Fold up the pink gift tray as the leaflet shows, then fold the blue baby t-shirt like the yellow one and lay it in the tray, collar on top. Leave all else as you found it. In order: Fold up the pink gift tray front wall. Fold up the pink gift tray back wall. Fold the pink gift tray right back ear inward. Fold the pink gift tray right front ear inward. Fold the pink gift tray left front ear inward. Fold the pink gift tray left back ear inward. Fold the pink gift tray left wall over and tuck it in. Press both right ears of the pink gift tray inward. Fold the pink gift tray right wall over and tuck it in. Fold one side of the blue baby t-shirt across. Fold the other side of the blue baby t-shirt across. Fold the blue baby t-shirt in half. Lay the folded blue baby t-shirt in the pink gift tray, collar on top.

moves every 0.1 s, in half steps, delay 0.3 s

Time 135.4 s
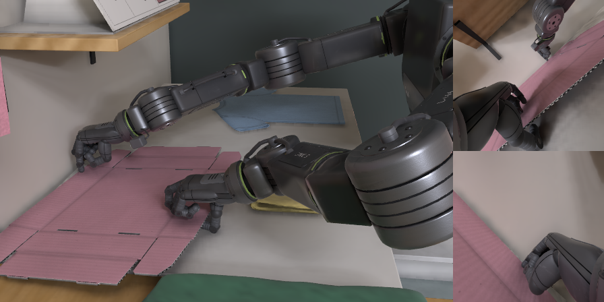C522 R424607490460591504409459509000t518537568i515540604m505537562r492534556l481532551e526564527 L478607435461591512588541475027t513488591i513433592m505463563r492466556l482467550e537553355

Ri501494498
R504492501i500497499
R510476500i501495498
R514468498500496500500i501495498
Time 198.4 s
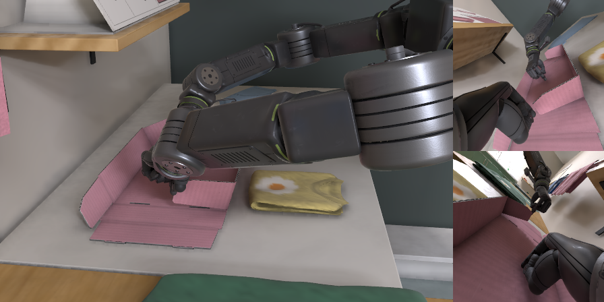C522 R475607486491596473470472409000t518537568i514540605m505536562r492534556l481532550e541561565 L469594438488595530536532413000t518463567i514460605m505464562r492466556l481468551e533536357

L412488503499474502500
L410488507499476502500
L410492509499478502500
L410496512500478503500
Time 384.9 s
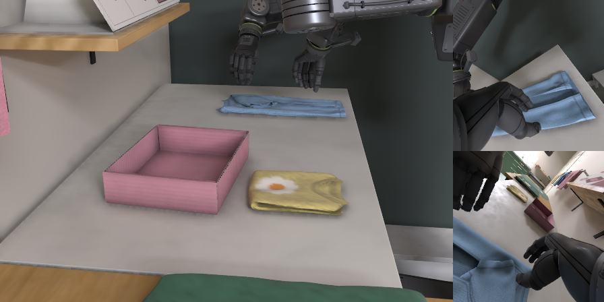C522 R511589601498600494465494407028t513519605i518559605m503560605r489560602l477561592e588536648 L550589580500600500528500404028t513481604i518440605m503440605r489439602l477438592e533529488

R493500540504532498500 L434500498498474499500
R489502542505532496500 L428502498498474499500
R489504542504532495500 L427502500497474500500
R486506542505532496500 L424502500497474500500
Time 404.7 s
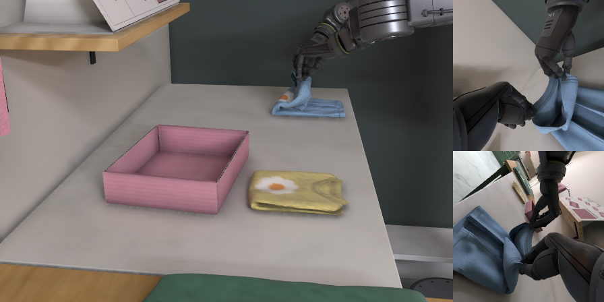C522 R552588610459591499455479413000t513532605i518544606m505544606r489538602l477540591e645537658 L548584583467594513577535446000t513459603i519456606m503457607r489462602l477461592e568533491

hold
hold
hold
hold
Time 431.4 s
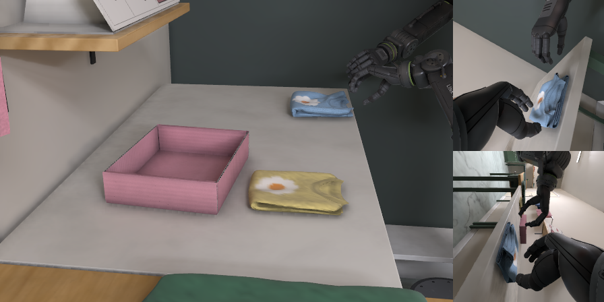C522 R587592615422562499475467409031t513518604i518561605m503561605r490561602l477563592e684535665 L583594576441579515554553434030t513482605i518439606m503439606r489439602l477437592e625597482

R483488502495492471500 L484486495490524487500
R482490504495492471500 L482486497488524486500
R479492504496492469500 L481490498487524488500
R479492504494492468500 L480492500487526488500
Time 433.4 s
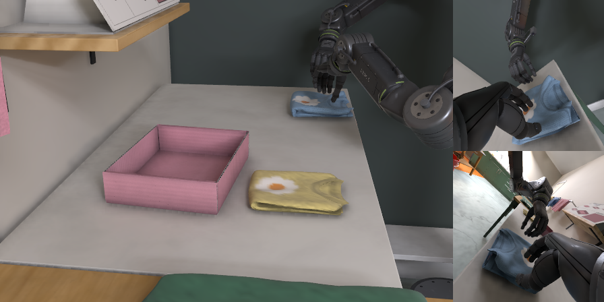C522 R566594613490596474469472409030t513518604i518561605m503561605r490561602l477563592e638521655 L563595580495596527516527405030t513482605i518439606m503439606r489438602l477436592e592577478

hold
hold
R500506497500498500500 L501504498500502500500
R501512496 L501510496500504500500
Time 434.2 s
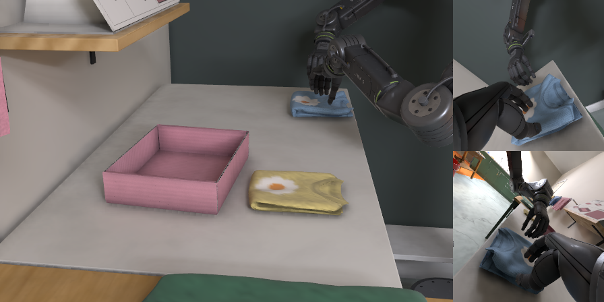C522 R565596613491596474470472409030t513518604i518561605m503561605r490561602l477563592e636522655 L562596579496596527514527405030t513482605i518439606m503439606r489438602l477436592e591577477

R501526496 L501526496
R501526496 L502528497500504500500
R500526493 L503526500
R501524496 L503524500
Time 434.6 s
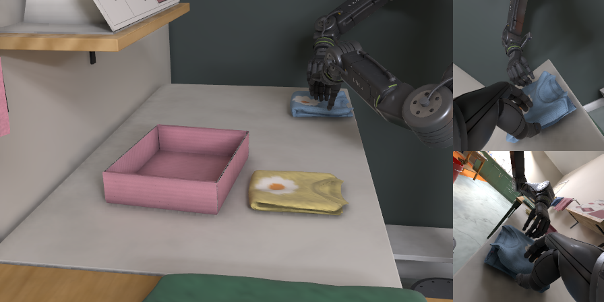C522 R565601612492596473472472408030t513518604i518561605m503561605r490561602l477563592e635525654 L562601578497596527510527404030t513482605i518439606m503439606r489438602l477436592e592577477

R501522496 L500522500
R501518496 L500518500
R502512497 L503512500
R502506497
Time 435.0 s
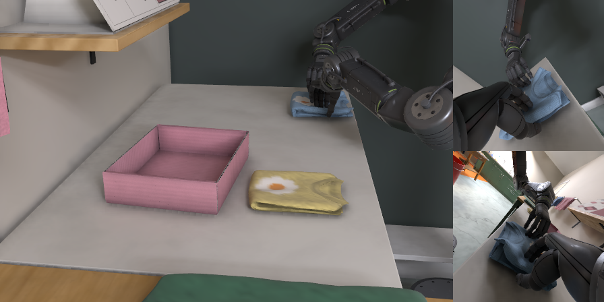C522 R565605612492596473472472408030t513518604i518561605m503561605r490561602l477563592e634528653 L562605579497596527510527404030t513482605i518439606m503439606r489438602l477436592e593578477

hold
hold
L500504500
Lt501501500
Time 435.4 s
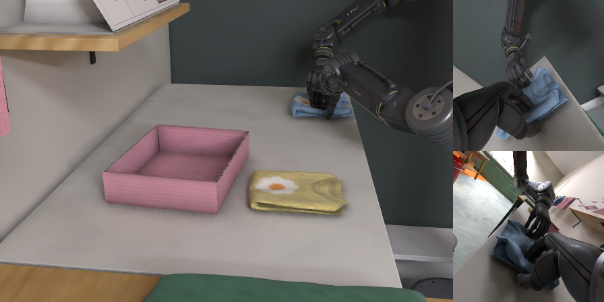C522 R565606611492596474472472408030t512518604i518561605m503561605r490561602l477563592e633529652 L562606579497596527509527404030t512482604i518439606m503439606r489438602l477436592e593579477

Lm500499499
Lt501501500
hold
Rt500503500i500496500m500496500r500495500l500495500 Lt500496500i500506499m500504500r500504500l500504500
R501504496503500500500t500504500m500495500 L500504503496500499500i500506500r500505500l500505500
R499504494i500496500r500495500l500495500 L501506506i500506500r500505500
R499504492497500500500t500503500i500496500m500495500r500495500l500495500 L501504506t500497500i500505500m500504500r500505500l500505500
R499502492493500502500t500503500i500496500m500495500r500495500l500495500 L501504506503500500500t500497500i500506499m500504500r500505500l500505500
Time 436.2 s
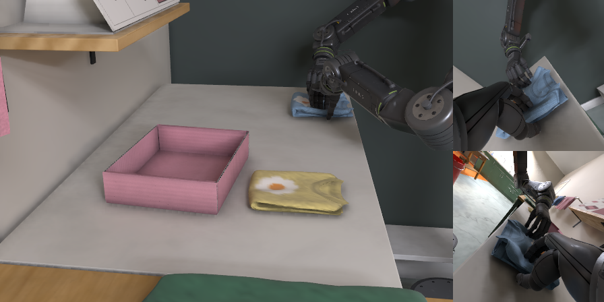C522 R565606611492596474472473408024t512521604i518558605m503558605r490557602l477559592e633529652 L562606579497597526510526404024t513479604i518443606m503442605r489442602l477440592e593579477

R499502492488500503500t500503500i500495500m500495500r500495500l500495500 L501504506509500502500i500506499m500504500r500505500l500505500
R500504493485500503500t500503500i500495500m500495500r500494500l500495500 L501504506514500501500t500497500i500506500m500504500r500505500l500505500
R500504493484500505500t500503500i500495500m500495500r500494500l500495500 L501504506516500502500t500497500m500504500r500505500l500505500
R499504494484500505500t500503500i500495500m500495500r500494500l500495500 L500504503517500501500t500497500i500505500m500504500r500505500l500505500
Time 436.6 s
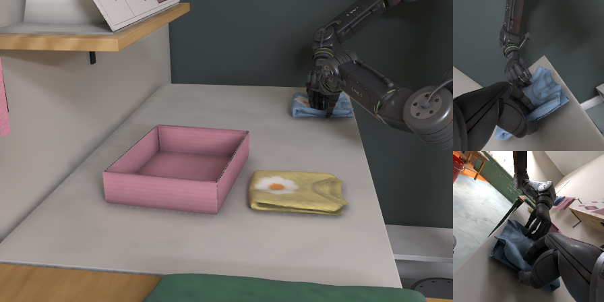C522 R565606610491595470473469409017t512524604i518553605m503553605r490552602l477553592e633530652 L562606580497596528509528404016t513476604i518449605m503446605r489448602l477446592e593579478

R501504496484500505500t500503501i500495500m500495500r500494499l500495500 L502504501516500502500t500497501i500506500m500504501r500506500l500505500
R500504497488500503500t500504501i500494500m500495500r500494499l500495500 L500504500513500502500t500496501i500506500m500504501r500506500l500505500
R501504498493500502500t500504500i500494500m500494500r500494499l500495500 Lt500496500i500507499m500505500r500506500l500505500
Rt500506499i500493499m500494499r500495500l500495500 L500506500t500493500i500508498m500506500r500506499l500505500
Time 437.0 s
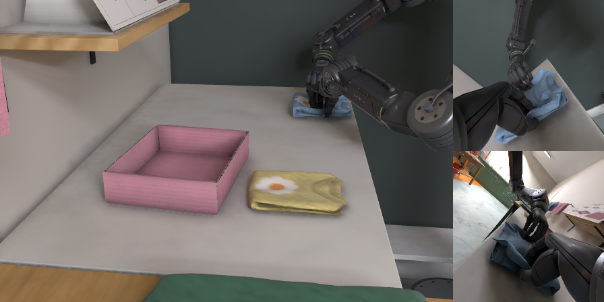C522 R565606609489592462474460412009t513527605i518548606m503548606r489546603l477547592e634534652 L562606581496593537509537408008t513473605i518453606m503451605r489453603l477452592e595580477

Rt500508499i500491498m500493499r500495500l500495500 Lt500492499m500506499r500506499l500505500
R501506498t500506498i500494498m500496498r500495500 Lt500497499i500503499m500507499l500505500
Rt502522492i498486495m501492496 Lm500508499
Rt505536482i497479490m501488493 Lt501490497i499506498m500504498
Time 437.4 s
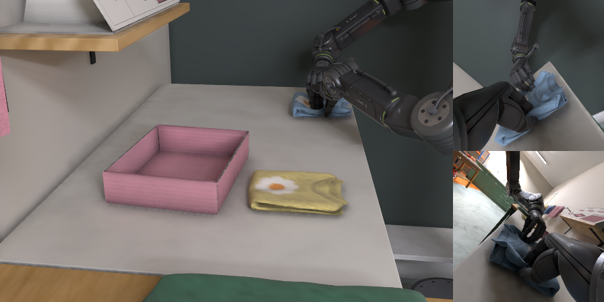C522 R565606609488591460474458413006t513527605i518545606m503545607r489542603l476542592e634535652 L562606581496592539509539408004t513472606i518457606m503454607r489459602l477457592e596581476

Rt506542476i497476487m501486493 Lt502474490i498513494m501507495
Rr502493496 Lt505462481i497520490m501510493
Lt506458475i497523487m501512492
hold
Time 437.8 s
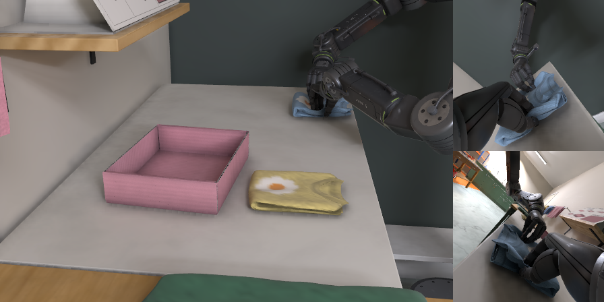C522 R565606609488591460474458413001t512530605i518544606m503543606r489540603l477540592e634536652 L562606582496592539509540409001t512470605i518457606m503455606r489461602l477461592e596581477

Lt506461476i497524487m501512493
hold
hold
hold
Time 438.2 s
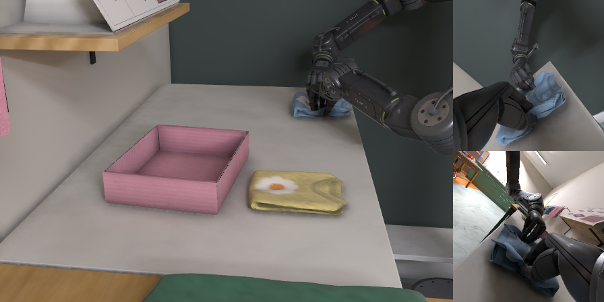C522 R564606609488591460474458413001t513530605i518544606m504543606r489538602l477540592e634536652 L562606581496592539509540409000t513468605i518456606m508455605r489460603l477461592e596581476

R501498498 L501498498
R501492498 L501490498
R500484500 L501482498
R500476500 L500476497
R500470500 L498470499
R500466500 L498468499
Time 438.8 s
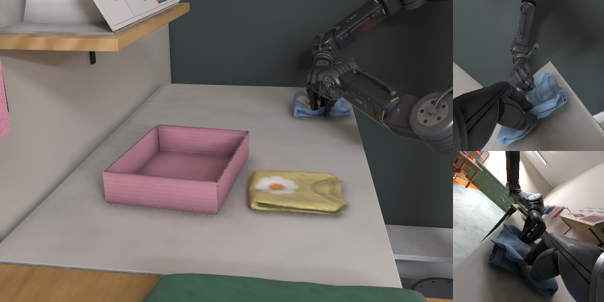C522 R564605609488591460474458413001t513530605i518544606m505544606r489537601l477540592e635535652 L562605581496592539509539408000t513468605i518456606m508455606r489460603l477461592e595580476

R500466500 L498468499
R498468499 L500468497
R498470499 L500470497
R501476498m500486492 L500474497
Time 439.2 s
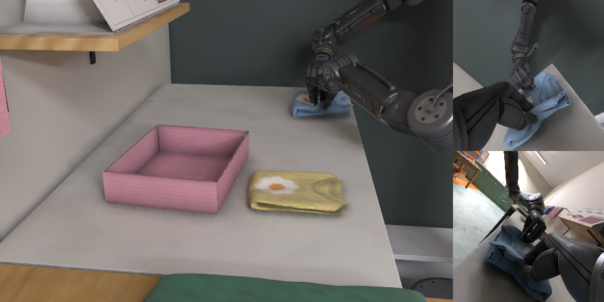C522 R564600609488591460474458413001t513530605i518544606m505544606r490535601l477540592e636532653 L561600581496592539509539408000t513468605i518456606m508455606r489460603l477461592e594579476

R501482498
L501490498
hold
hold
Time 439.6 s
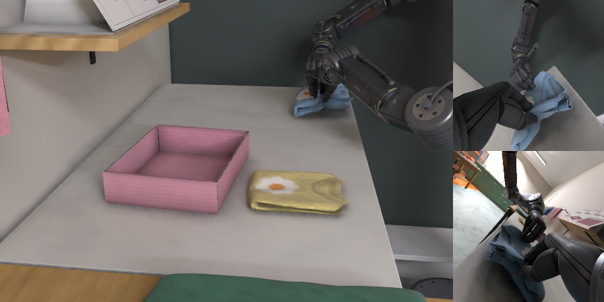C522 R564596609488591460474458413001t513530605i518544606m503543606r490535600l477540592e636529654 L561596581496592539509539408000t513468605i518456606m508455606r489460602l477461592e593578476

hold
R498484499 L498482499
R494468498 L495466496
R491454496 L491452496
R490450493 L489448492
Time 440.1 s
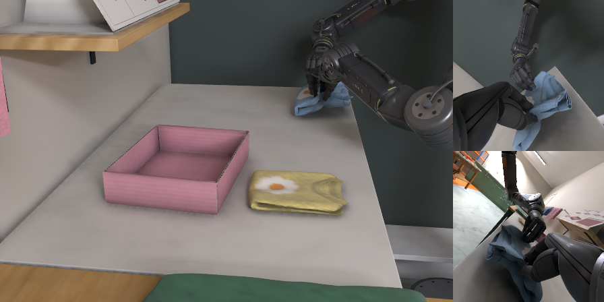C522 R563594609488591460474458413001t513530605i518544606m503543606r490535600l477540592e636529654 L561594581496592539509539408000t513468605i518456606m508455606r489460602l477461592e592578476

R488452489 L486452489
R486456489499502502500 L482458487502502501500
R482466484499504504500 L479468484502506504500
R480472480501508508500 L476476479502508507500
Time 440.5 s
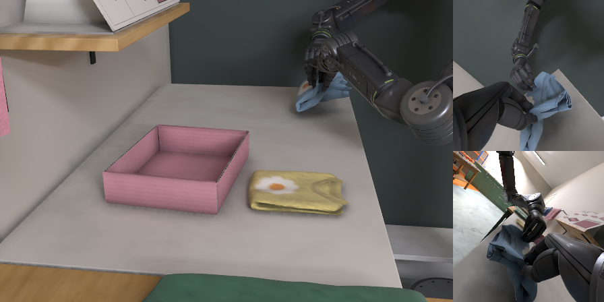C522 R562588609488591460474458413001t513530605i518544606m503543606r490535600l477540592e636525655 L559587581496592539509539408000t513468605i518456606m508455606r489460602l477461592e590575476

R479478471503510510500e492486497 L473480472503510510500
R478480466504512511500e495486496 L470482467503510510500
R476482459503512512500e492486494 L466484459503512512500
R475486453503512512500e486496492 L462486454503512512500
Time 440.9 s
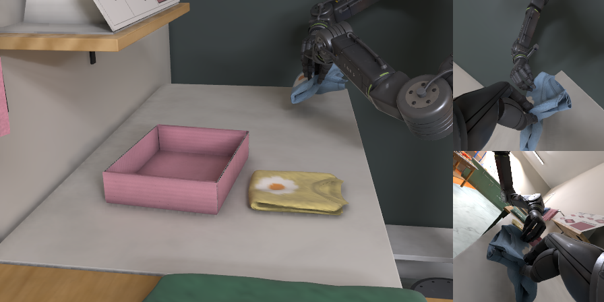C522 R557582605483590461472458414001t513530605i518544606m503543606r490535600l477540592e636523654 L554582577494591540503541409000t513468605i518456606m508455606r489461602l477461592e587572474

R472488448502512511500 L460488450504512511500
R471488443502512511500 L458490446503510510500
R469490439502512511500 L456492442503510510500
R468490436504510511500 L455494440502510511500
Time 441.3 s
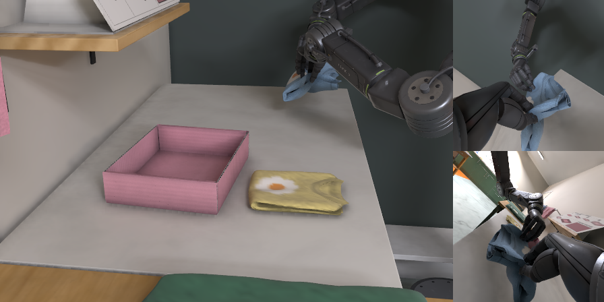C522 R553580597474590464469457415001t513530605i518544606m503543606r490535600l477540592e634521653 L548580570491590543494542410000t513468605i518456606m508455606r489461602l477461592e586569470

R470494434503510510500 L456494439503510510500
R471494435503510510500 L458496440501510508500
R473496439501510508500 L460498444501508508500
R477496447501508508500 L465498451502508507500
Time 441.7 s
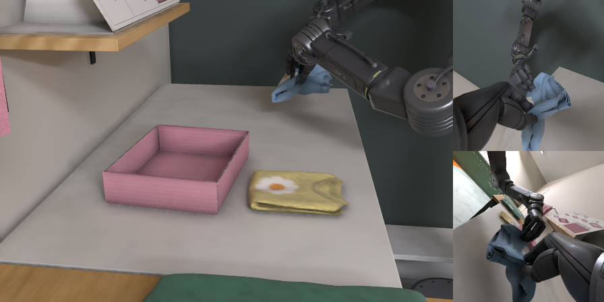C522 R547579587467589467466457416001t513530605i518544606m503543606r490535600l477540592e630521650 L540579560489589544486543411000t513468605i518456606m508455606r489461602l477461592e586567466

R485498463 L477498465
L489498482500502503500
hold
hold
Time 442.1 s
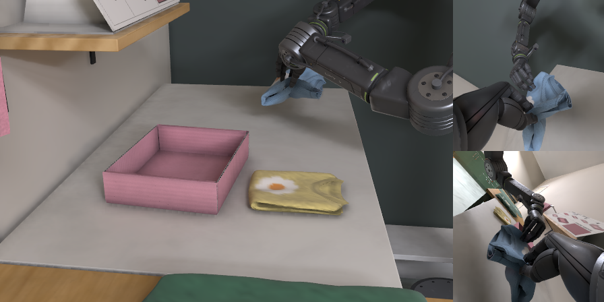C522 R543579579463588469465456417000t513530605i518544606m503543606r490534600l477540592e625521646 L534579553488588546481543412000t513468605i518456606m508455606r489461602l477461592e586566464

R503498500
hold
hold
hold
hold
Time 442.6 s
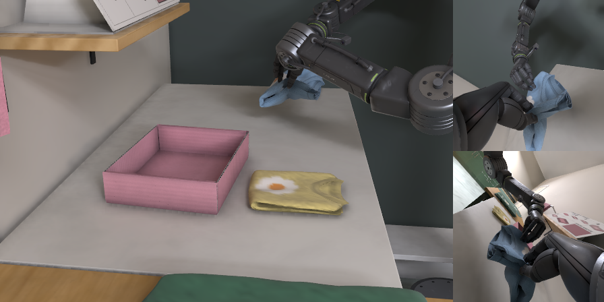C522 R542579579462587469465456418000t513530605i518544606m503543606r490534600l477540592e625521646 L534579552487588546481543412000t513468605i518456606m508455606r489461602l477461592e586566464

R503498502
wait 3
R503490500502500504500 L503490500502500504500
R503482500504500508500 L503482500504500508500
R503474500506500512500 L501476498505500514500
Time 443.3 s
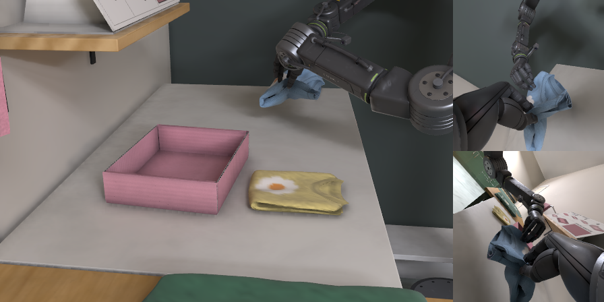C522 R543579579462587469465456418000t513530605i518544606m503543606r490534600l477540592e625521646 L534579552487588546481543412000t513468605i518456606m508455606r489461602l477461592e586566464

R503470500506500515500 L501472498505500514500
R503468500505500516500 L501470498505502516500
R503468500505500516500 L503468500506500515500
R503470500506500515500 L503470500506500515500
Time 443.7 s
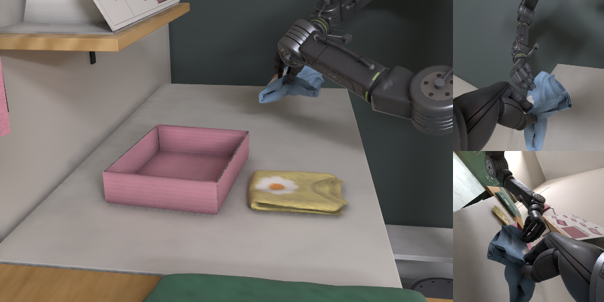C522 R542575579457586472467456416000t513531605i518544606m503543606r490534600l477540592e626519647 L534576552482586547479544413000t513468605i518456606m508455606r489461602l477461592e587565462

R503474500505500514500 L503474500505500514500
R501482498 L503482500
hold
L503496500502500501500
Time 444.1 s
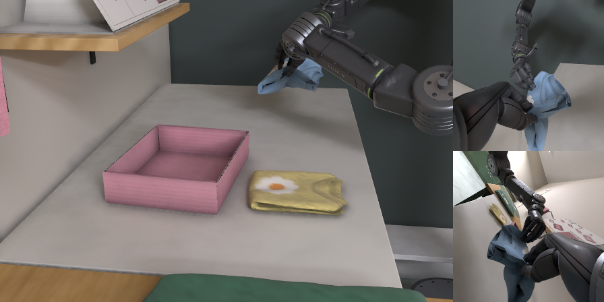C522 R542570579449582475471456415000t513531605i518544606m503543606r490534600l477540592e628518648 L533571552474583550475544414000t513468605i518456606m508455606r489461602l477461592e587565461

hold
R503498500
hold
B501502500
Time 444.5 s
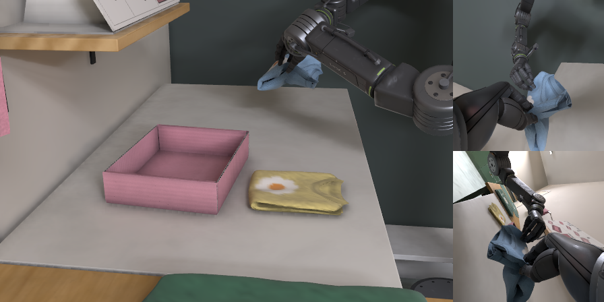C522 R542569579448582475472456415000t513531605i518544606m503543606r490534600l477540592e628518649 L533570552473582551474545414000t513468605i518456606m508455606r489461602l477461592e587565461

B503508501
B507517502
B511527502
L496500492 B515536503
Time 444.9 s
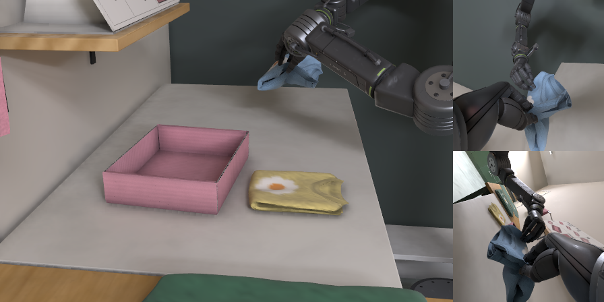C522 R542569578448582474472456415000t513531605i518544606m503543606r490534600l477540592e627518647 L533570551473582551474545414000t513468605i518456606m508455606r489461602l477461592e586565460

B518544504
B521550505
B523556505
B524559505
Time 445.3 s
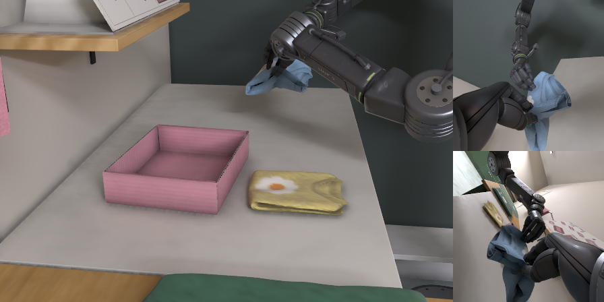C522 R530569564449582474473456415000t513531605i518544606m503543606r490534600l477540592e615518634 L522570537473582551475545414000t513468605i518456606m508455606r489461602l477461592e576565446

B525561506
B525562506
B525561506
B524558505
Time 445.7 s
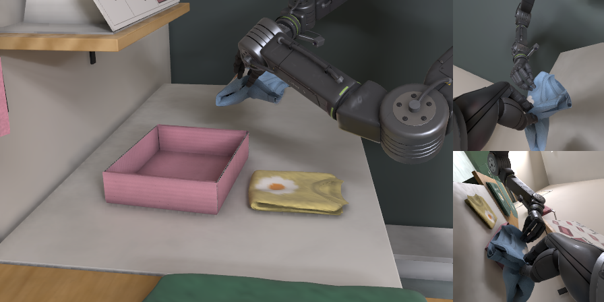C522 R510569537449582473474456414000t513531605i518544606m503543606r490534600l477540592e596518613 L502570510472582550477545414000t513468605i518456606m508455606r489461602l477461592e560565424

B522554505
B520549505
B517541504
B514533503
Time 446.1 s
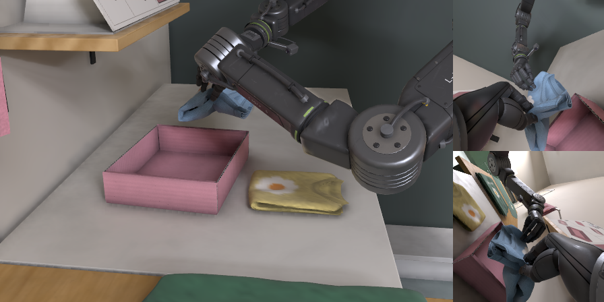C522 R494569516450582473475456414000t513531605i518544606m503543606r490534600l477540592e577518590 L486570489471582550478545414000t513468605i518456606m508455606r489461602l477461592e544565401

B510525502
B506515501
hold
hold
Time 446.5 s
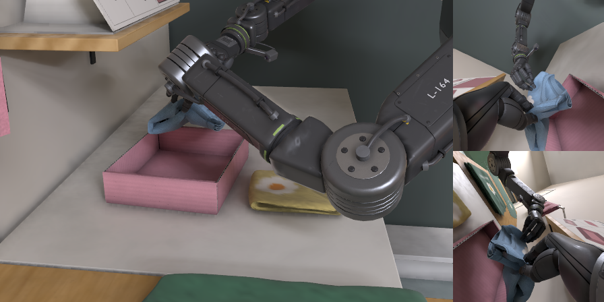C522 R483569501450582472476456413000t513531605i518544606m503543606r490534600l477540592e566518577 L475570474471582550479545413000t513468605i518456606m508455606r489461602l477461592e535565387

hold
hold
hold
hold
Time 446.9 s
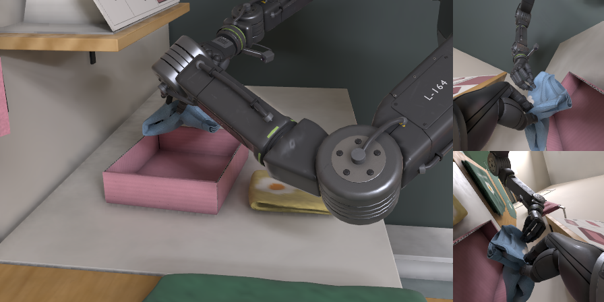C522 R483569502450582472477456413000t513531605i518544606m503543606r490534600l477540592e565518576 L476570474471582549479545413000t513468605i518456606m508455606r489461602l477461592e534565386

hold
hold
hold
hold
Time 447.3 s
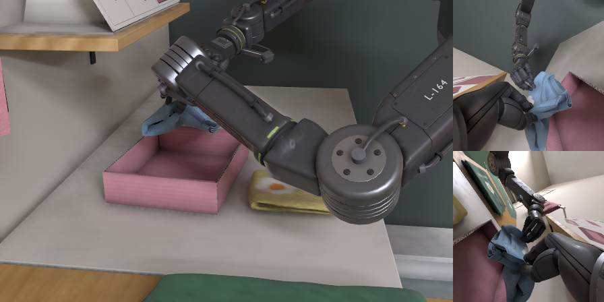C522 R483569501450582472476456413000t513531605i518544606m503543606r490534600l477540592e565518575 L475570474471582550479545413000t513468605i518456606m508455606r489461602l477461592e534565386

hold
R500504497 L500504497
R495510494501500498500 L495510496497498500500
R490516493504502498500 L492516494496498499500
R489520492505502496500 L490518493494498501500
R487520490505502496500 L489520492494498501500
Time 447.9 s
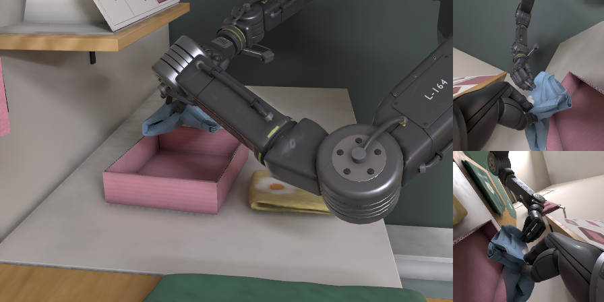C522 R483570501450582472476456413000t513531605i518544606m503543606r490534600l477540592e564518575 L475570474471582549479545413000t513468605i518456606m508455606r489461602l477461592e534565386

R487522490505502496500 L489522492494498501500
R488524493505502496500 L489524492493498500500
R488526493505502496500 L489526494493496500500
R486528495505502496500 L488528496493496500500
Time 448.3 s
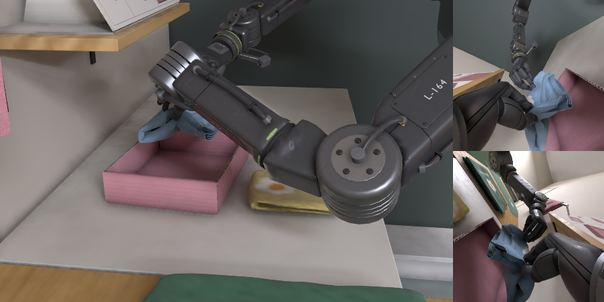C522 R480573500451584474475459413000t513531605i518544606m503543606r490534600l477540592e561518572 L473574473470583547480542412000t513468605i518456606m508455606r489461602l477461592e534565386

R488530496506502495500 L488530499493496500500
R488532499508502493500 L488530499491498498500
R488532499506504492500 L489532502490498497500
R487532500506504489500 L489532502489496494500
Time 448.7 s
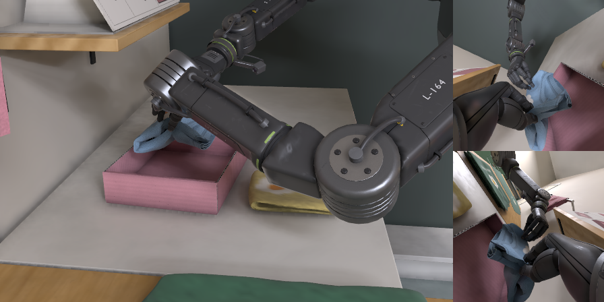C522 R478578499453585477473462412000t513531605i518544606m503543606r490534600l477540592e558519568 L471579471470585543482539410000t513468605i518456606m508455606r489461602l477461592e534566387

R487534500504504488500 L488534503488496493500
R489534502505502486500 L490534503488496493500
R492534501505502486500 L492534504488498493500
R497534500505502486500 L496534502487498490500
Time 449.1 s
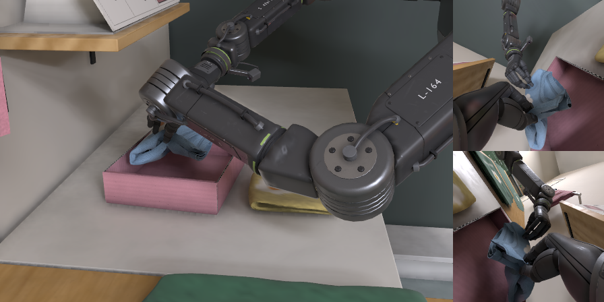C522 R475584499458589481470466411000t513531605i518544606m503543606r490534600l477540592e555520564 L469584472471588538484534407000t513468605i518457606m508455606r489461602l477461592e532566390

R500534500505504486500 L502534501487498490500
R506532499507502485500 L507532500487498490500
R510530497505502484500 L511530498487498490500
R512530497505502484500 L514530498487498490500
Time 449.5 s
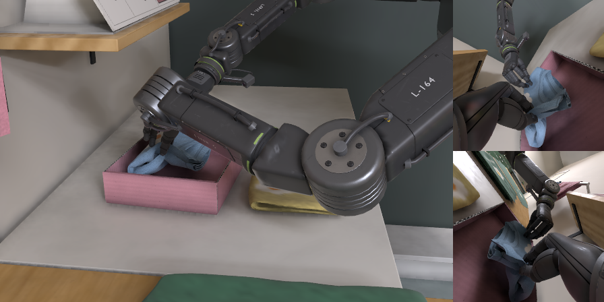C522 R474590499465592484466471410000t513531605i518544606m503543606r490534600l477540592e552520560 L467591472476592531487528405000t513468605i518457606m508455606r489461602l477461592e531565393

R515530497504502485500 L514528498488498489500
R514528498502502484500 L514528498488498489500
R514528498502502484500 L514526498488500486500
R511526498501500483500 L511526498488500486500
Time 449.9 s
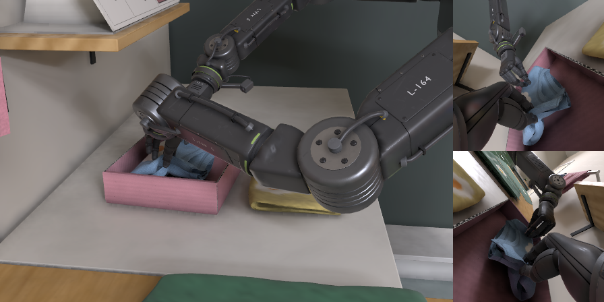C522 R476596498474596487462478410000t513530605i518544606m503543606r490534600l477540592e549520556 L469597471481595523490522403000t513468605i518457606m508455606r489461602l477461592e531566394

R511524498501500483500 L511522498490500487500
R510522497499500484500 L510522497491500488500
R510520497500500487500 L510518497493500490500
R507514500502500491500 L507512498494500491500
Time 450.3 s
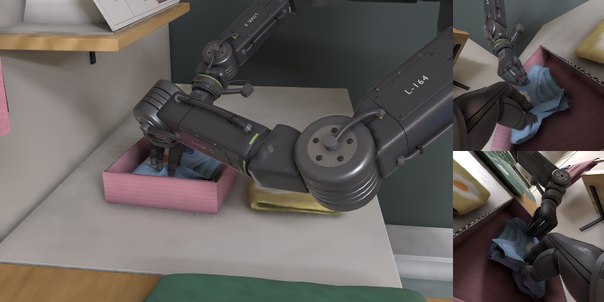C522 R478601498482598487460481410000t513530605i518544606m503543606r490534600l477540592e548522553 L471601471488598518491517402000t513468605i518457606m508455606r489461602l477461592e530565396

hold
hold
hold
R504500501503500500500 L501500498496500502500i497523488
